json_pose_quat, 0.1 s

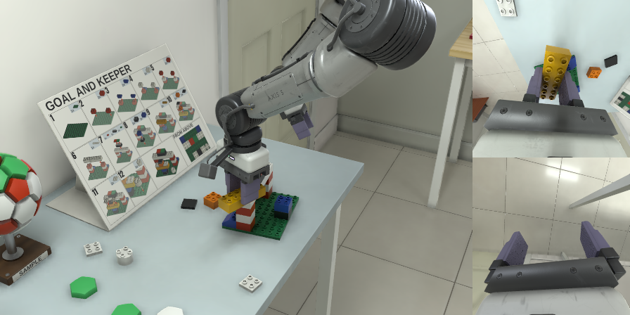R -101 -195 684, -37 36 -85, 37 90 22, 94. L 212 391 878, 0 0 -100, 51 -86 0, 31. Base. Camera 393 1302 1492, -16 -85 -50, -98 19 -1
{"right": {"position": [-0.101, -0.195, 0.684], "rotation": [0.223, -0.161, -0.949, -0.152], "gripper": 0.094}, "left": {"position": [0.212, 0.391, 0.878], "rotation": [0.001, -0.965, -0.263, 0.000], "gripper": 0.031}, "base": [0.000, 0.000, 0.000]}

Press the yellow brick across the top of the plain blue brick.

{"left": {"position": [0.169, 0.362, 0.893], "rotation": [0.001, -0.941, -0.337, 0.000], "gripper": 0.001}}
